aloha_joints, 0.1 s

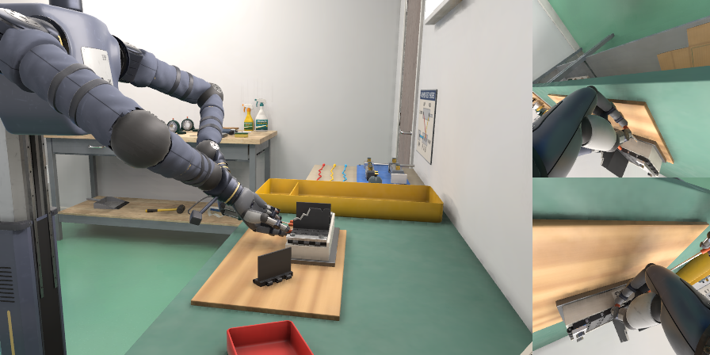R joints 61 19 -105 97 1 -65 -27, 561 -24 55, 93 -30 -22, 6 70 -71, 0, tips 15 37 125, 16 55 126, 6 44 68, -10 41 61, -21 40 54. L joints 65 51 -114 119 0 -37 -43, 468 132 48, 93 -10 -35, 33 63 70, 0, tips 15 -37 125, 16 -56 126, 6 -44 66, -10 -42 59, -21 -40 55. Torso joints 813. Base. Camera 630 -1007 373, -11 97 -19, 99 12 1
[1.126, 0.894, -1.985, 2.077, -0.005, -0.646, -0.758, 0.00, 0.015, -0.037, 0.125, 0.016, -0.056, 0.126, 0.006, -0.044, 0.066, -0.010, -0.042, 0.059, -0.021, -0.040, 0.055, 1.061, 0.339, -1.835, 1.686, 0.013, -1.141, -0.464, 0.00, 0.015, 0.037, 0.125, 0.016, 0.055, 0.126, 0.006, 0.044, 0.068, -0.010, 0.041, 0.061, -0.021, 0.040, 0.054, 0.813, 0.000, 0.000, 0.000]

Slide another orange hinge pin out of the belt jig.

[1.126, 0.894, -1.985, 2.077, -0.005, -0.646, -0.758, 0.00, 0.016, -0.044, 0.123, 0.017, -0.049, 0.124, 0.006, -0.044, 0.066, -0.010, -0.041, 0.059, -0.021, -0.040, 0.054, 1.052, 0.342, -1.837, 1.711, 0.001, -1.167, -0.459, 0.00, 0.016, 0.044, 0.123, 0.017, 0.049, 0.124, 0.006, 0.044, 0.067, -0.010, 0.042, 0.059, -0.021, 0.040, 0.054, 0.813, 0.000, 0.000, 0.000]
